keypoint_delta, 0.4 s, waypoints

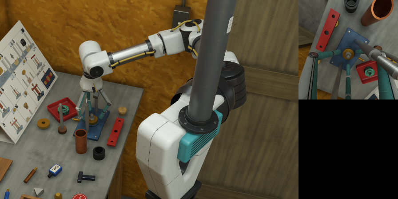R -134 1207 1264, 0 100 0, -98 0 21, 57, tips 0 -35 199, 30 17 199, -31 18 200. Base. Camera 2078, 5 66 75, 100 -8 0

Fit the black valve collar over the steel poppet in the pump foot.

R502353492505500498497500500t500499500i500500500m500500500 B500500500
